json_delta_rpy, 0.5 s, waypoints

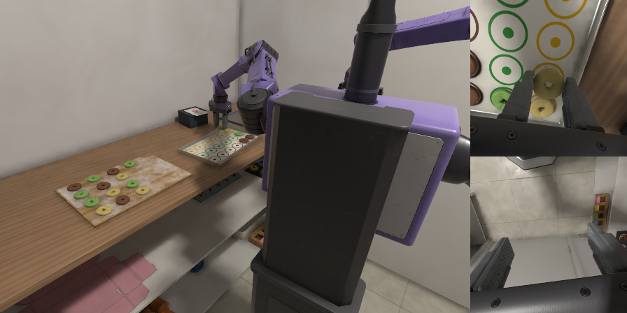R 355 56 267, 0 0 -100, 0 100 0, 94. L 437 653 57, -1 0 -100, -2 100 0, 38. Base. Camera -547 -98 534, 74 50 -46, 57 -82 2

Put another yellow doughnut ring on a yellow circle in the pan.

{"right": {"position": {"x": -0.5, "y": -0.1, "z": 0.1}}, "left": {"position": {"x": 13.7, "y": 1.2, "z": -0.3}, "rotation": {"roll": 0.1, "pitch": -0.4, "yaw": 0.0}, "grip": 0.39}}
